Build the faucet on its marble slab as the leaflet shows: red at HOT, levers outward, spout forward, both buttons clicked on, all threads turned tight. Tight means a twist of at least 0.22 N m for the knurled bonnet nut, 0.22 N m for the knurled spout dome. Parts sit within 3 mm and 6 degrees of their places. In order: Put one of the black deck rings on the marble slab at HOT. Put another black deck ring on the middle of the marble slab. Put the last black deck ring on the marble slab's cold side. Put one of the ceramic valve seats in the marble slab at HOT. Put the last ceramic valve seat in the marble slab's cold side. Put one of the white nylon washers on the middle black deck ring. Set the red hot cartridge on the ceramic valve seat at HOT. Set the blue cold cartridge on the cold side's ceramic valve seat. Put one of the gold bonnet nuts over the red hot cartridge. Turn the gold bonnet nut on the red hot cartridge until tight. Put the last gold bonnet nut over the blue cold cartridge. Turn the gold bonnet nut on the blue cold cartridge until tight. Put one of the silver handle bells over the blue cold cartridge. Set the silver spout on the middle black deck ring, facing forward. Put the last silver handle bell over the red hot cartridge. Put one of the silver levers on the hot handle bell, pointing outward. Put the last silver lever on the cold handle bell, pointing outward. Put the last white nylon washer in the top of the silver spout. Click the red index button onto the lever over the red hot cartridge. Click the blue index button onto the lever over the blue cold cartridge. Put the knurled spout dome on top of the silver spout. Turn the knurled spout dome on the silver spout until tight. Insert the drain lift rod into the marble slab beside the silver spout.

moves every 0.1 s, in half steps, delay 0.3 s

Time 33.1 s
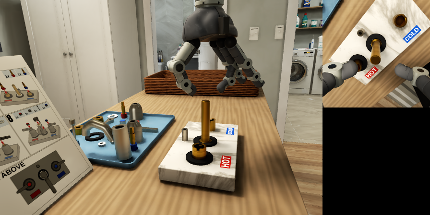C516 R525528378498600500594502533056t500459664i530622659m500539666r470623659e600393347

R404508541502478500500
R394514545502478500500
R390520544500476500500
R390526544502476500500
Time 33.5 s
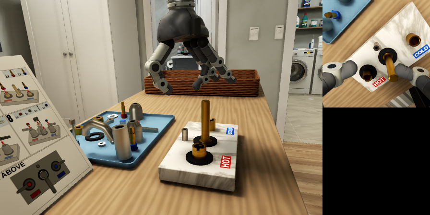C516 R509527385500600500590500544057t500458665i530622659m500539666r470623659e588396351

R390528546502476500500
R390526546502476500500
R394526545502478502500
R400526542502478502500
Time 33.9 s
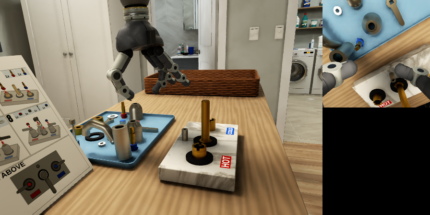C516 R484532395502600501580498560057t500458665i530622659m500539666r470623659e567407358

R409526538502480502500
R424532532502484502500
R437536525502486502500
R449542521502488502500
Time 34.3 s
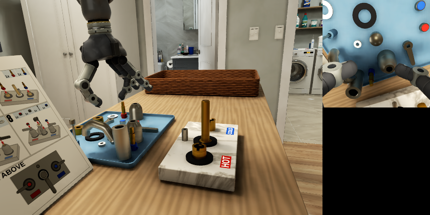C516 R460538405504600502568496573057t500458665i530622659m500539666r470623659e548426366

R473562511500492502500
R496576503
R506566499
R506546497
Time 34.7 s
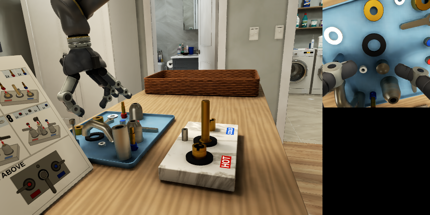C516 R446547411504600503560495580057t500458665i530622659m500539666r470623659e536445371

R506524497
hold
hold
hold
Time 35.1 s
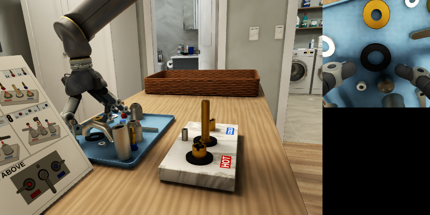C516 R446560411504600502560496580057t500458665i530622659m500539666r470623659e533453373

hold
R506500499
hold
hold
R504514499
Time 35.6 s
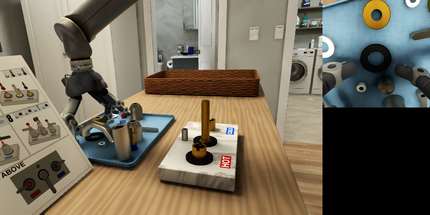C516 R446560411503600503560496580057t500458665i530622659m500539666r470623659e533453372

R504526499502500502500
R504528499
R506522499
R506512499
hold
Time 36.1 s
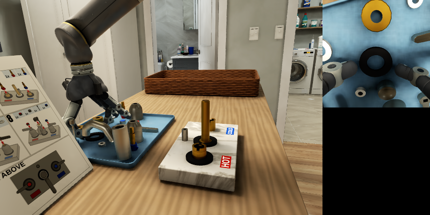C516 R445564411503600504560495580057t500458665i530622659m500539666r470623659e532455373

hold
R506506499t500505495i500503498m500494494r500502498
R506508499t500505494
R506508499t500504494
R506504499t500502497m500497498
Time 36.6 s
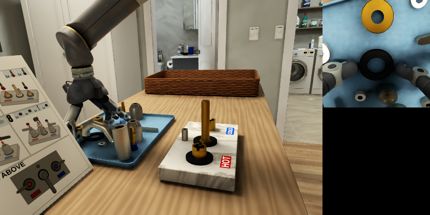C516 R445565411502600503560496580057t500459664i530622659m500539666r470623659e532456373

Rt500499502m500501500
Rt500500503i500497503m500496498r500500499
Ri500493506m500495498r500496503
Rt500502500i500493506m500494498r500494505
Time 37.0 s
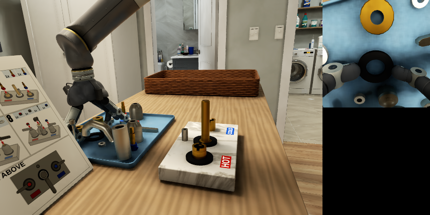C516 R445566412503600504560495580046t500464658i530624657m500533660r470622659e532456373

Rt500503499i500492506r500495504
Ri500492506r500497502
Ri500492506
R506498499i500492505r500499500
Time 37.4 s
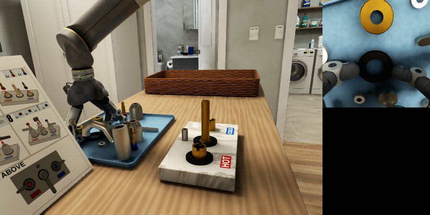C516 R445566412503600504560496580047t500463660i530618662m500533660r470614666e532456373

R506494499t500503499i500493504e490544514
R506488499
R506480499t500503498i500494503
R506476497
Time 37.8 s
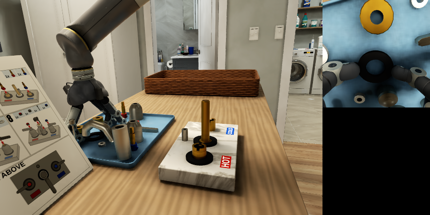C516 R445566411503600503560496580046t500463660i530607670m500532660r470606671e532456373

R506472497
R506470499
R506478499
hold
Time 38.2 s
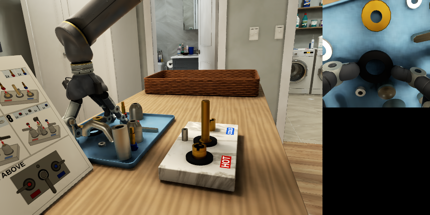C516 R446561412503600504560495580046t500463659i530602673m500532660r470605672e533454373

hold
hold
R506474497
R510448496
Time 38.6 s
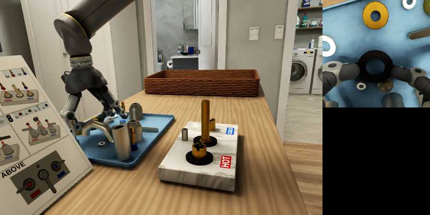C516 R445558412503600504560495580046t500463659i530601673m500532660r470605672e534452373

R533442494500506500500
R561452491500512502500
R581470490500516502500
R591486488500520500500
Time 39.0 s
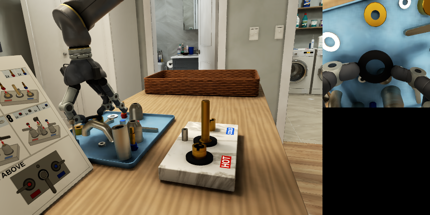C516 R448549411503600504561495579046t500463659i530601673m500532660r470605672e537444372

R597498485498520500500
R607500483498522502500
R621498483500526502500
R626498480500526500500e545456492
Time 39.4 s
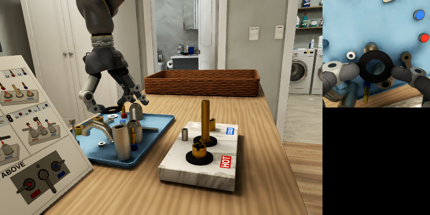C516 R464545409501600503571497571046t500463659i530601673m500532660r470605672e546429369

R626500478500526500500e546462494
R627502482500526500500
R625500482500526500500
R619500481500524500500
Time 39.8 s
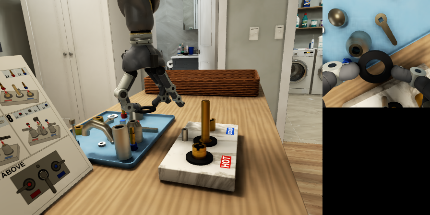C516 R491545405500600503583498556046t500463659i530601673m500532660r470605672e560413365

R609504483502522500500
R593508486502518498500
R573512489500514498500
R550520493500510500500
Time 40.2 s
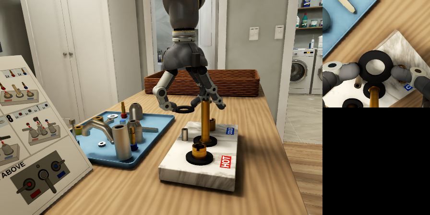C516 R520545400499600504593500536046t500463659i530601673m500532660r470605672e579401359

R530522497500506500500
R514514498
R506504497500500498500
hold
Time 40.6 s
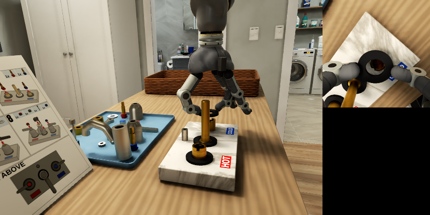C516 R531548399499600504596500529046t500463659i530601673m500532660r470605672e583399358

hold
R500506500t500504498i500499501m500496499r500506496
R502510498
R502510498
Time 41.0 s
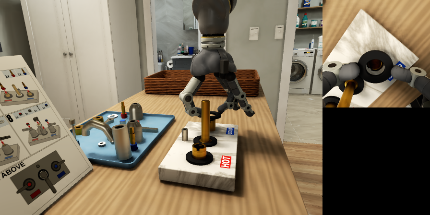C516 R532549399499600504596499528046t500463659i530601673m500532660r470605672e583399358

R502508498
R502506500
hold
R504504499
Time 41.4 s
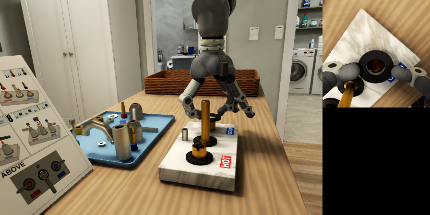C516 R532551398500600504596499528046t500463659i530600674m500533661r470608670e581400358

hold
R502504500
R502504500
R502504498
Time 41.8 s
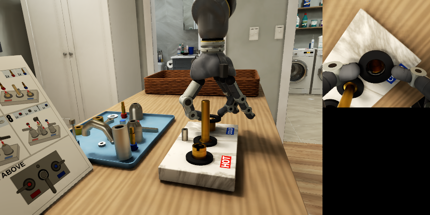C516 R532551399500600504596499528046t500463659i530600674m500533661r470608670e581400359

R502504498
hold
R502504500
hold
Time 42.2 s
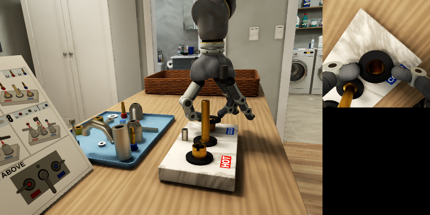C516 R532552398500600504596499528046t500463659i530600674m500533661r470608670e580400359

hold
hold
R504508499
R504516499
R502522500
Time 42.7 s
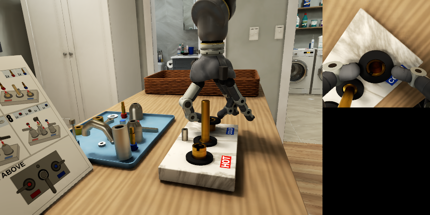C516 R532553398500600504596499528046t500463659i530600674m500533661r470608670e580401359

R502522498502500498500
R502518498
R502514500
R502508500
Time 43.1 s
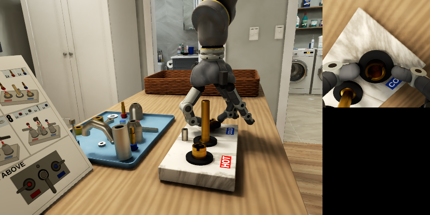C516 R532556399500600504596499528046t500463659i530600674m500533661r470608670e577402361

hold
hold
hold
R502498500t500502499m500496499r500502499
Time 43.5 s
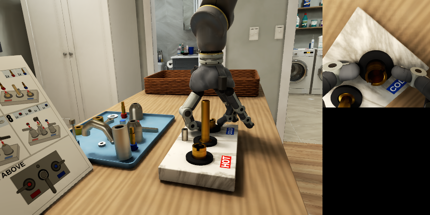C516 R532559399501600505596498528046t500463659i530600674m500533661r470608670e574404361

R502496500t500501500m500499500r500501499
R504496499t500499501m500501500r500499500
R504496499t500498503m500502500r500499500
R502490500t500496506i500502499m500505504r500501499
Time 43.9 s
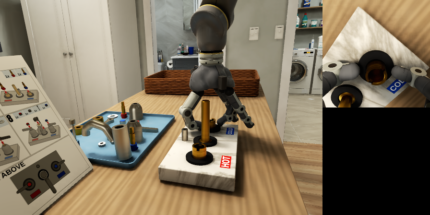C516 R532558398501600505596498528046t500463659i530600674m500533661r470609670e574403361

R502484500t500498504i500513492m500505506r500509494
R502476500i500516490r500512492
R502470498i500516489r500512491
R502462498i500512491r500508493
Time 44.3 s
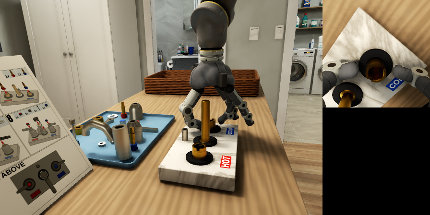C516 R532556399501600505596498528053t500460663i530601673m500537663r470608670e576403360

R504462499t500500499i500508493r500505495
R504476499t500499500i500505495r500504496
R502494500i500503497r500503497
Rr500503497
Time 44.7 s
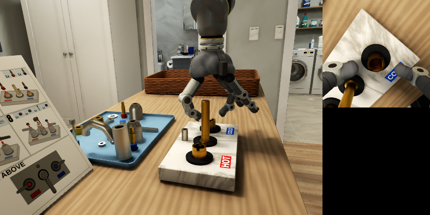C516 R532549398500600505596498528055t500460664i530620661m500539667r470620661e581400357

hold
Rr500503497
Rr500503497
R488500500500498502500t500508493m500492493r500507494
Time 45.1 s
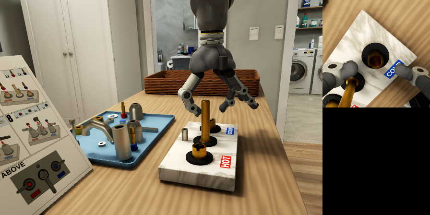C516 R532547399501600505596498528056t500460664i530624657m500539667r470618663e584399356

R462496503501490504500t500512493m500488493r500508493
R434492506501482508500m500489495e459520523
R414492507502478512500m500493499e454524528
R400492508502474514500m500495500e446530530
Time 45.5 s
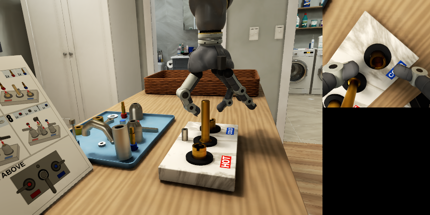C516 R530546399500600505595499530047t500464661i530624657m500534663r470619662e583399356

R390490509500472514500t500502501m500495500
R384490510501470516500t500504501m500500499
R382492511501468518500t500506500i500499501m500498499r500503498
R382492509499468516500t500502500i500501500m500499500r500503497
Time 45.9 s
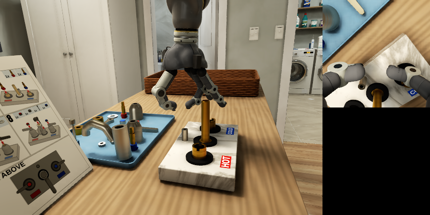C516 R509544401491599505588506547030t500471657i530624657m500525660r470621660e578401360

R380492511497468517500t500500499i500499501m500496499r500502498
R380494513497468517500t500503498i500494505m500491497r500496503
R382496513497468517500t500501500i500499500m500499500r500501499
R382498511495468517500i500502498m500503502e438588572
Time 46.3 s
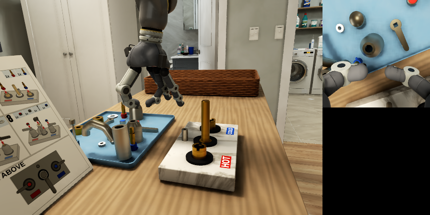C516 R481542403479598501573515567024t500475658i530625657m500523660r470623658e569408367

R382500513493468517500
R389502516493470517500
R402502509495472515500
R414502507494476513500
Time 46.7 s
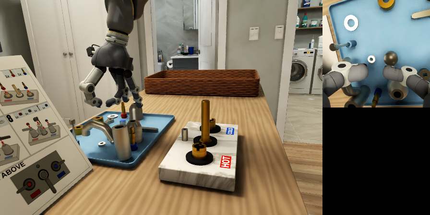C516 R454541405470595491552524582021t500476657i530623658m500521660r470624658e559420378

R428506507494480511500
R442512506495482509500
R449514501497484509500
R464524500497490507500
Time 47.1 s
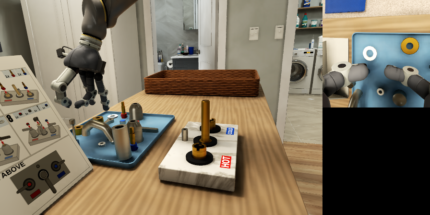C516 R432542408464591480531532589023t500476657i530624657m500522660r470624657e548439387

R480532500497492505500
R493522497
hold
hold
